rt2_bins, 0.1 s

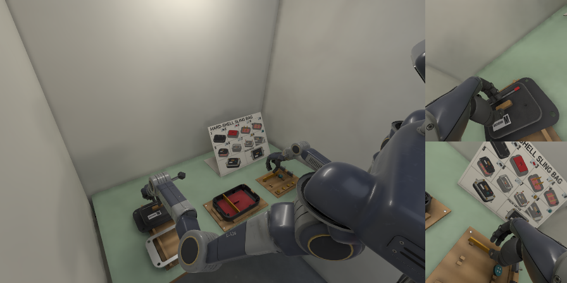R 557 -292 870, 0 1 -100, 100 3 0, 13, tips 15 33 124, 24 60 125, 6 60 125, -10 40 66, -21 39 60. L 670 342 894, 0 0 -100, -100 -5 0, 20, tips 15 -30 124, 24 -64 125, 6 -65 126, -10 -40 66, -21 -39 60. Base. Camera 4 522 1623, 69 -49 -53, -57 -82 3

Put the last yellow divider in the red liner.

0 128 127 119 128 128 128 222 128 128 128 128 128 128 128 128 128 128 128 128 128 128 128 128 128 128 128 128 128 203 128 128 128 128 128 128 128 128 128 128 128 128 128 128 128 128 128 128
